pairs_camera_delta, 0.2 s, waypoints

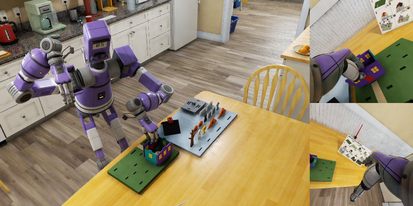R -383 -40 1205, 5 83 56, 43 48 -76, 96, tips 15 -12 123, 21 106 124, 4 106 125, -13 107 122. L -21 209 1490, 12 86 50, -77 -24 60, 1, tips 15 -39 124, 23 -54 125, 7 -55 125, -10 -43 56. Base. Camera 1111, -5 -83 -55

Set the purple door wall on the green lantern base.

R: position x=+0 y=+0 z=+1 rotation rx=-0.2 ry=-0.5 rz=-0.2 | L: position x=+2 y=+8 z=+4 rotation rx=-0.1 ry=-0.6 rz=-0.4 grip=-1 thumb thumb_x=+1 thumb_y=-16 thumb_z=-6 index index_x=-1 index_y=+9 index_z=-3 middle middle_x=-1 middle_y=+7 middle_z=-4 ring ring_x=+0 ring_y=+0 ring_z=+0 | base forward=+0 left=+0 turn_left=+0.0
